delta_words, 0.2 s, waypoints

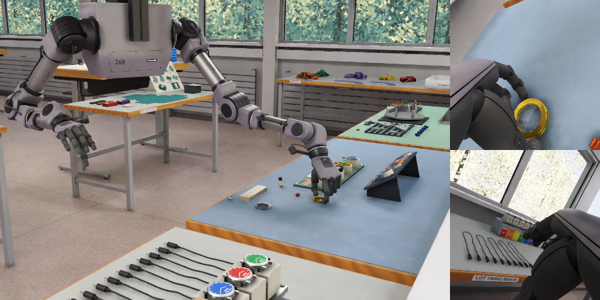R -394 373 1404, 46 78 -42, 33 -59 -74, 96, tips 15 -12 123, 26 105 124, 5 106 125, -16 106 122, -40 102 103. L 319 557 1559, 0 100 0, -33 0 94, 36, tips 15 -11 114, 24 -81 115, 5 -43 74, -11 -40 66, -27 -38 60. Base. Camera 563, 0 24 97, 100 -1 0

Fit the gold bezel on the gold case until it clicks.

Rt500500500 L down 3 tipaway 0 open 1t500500500i500500500m500500500r500500500l500500500 B500500500
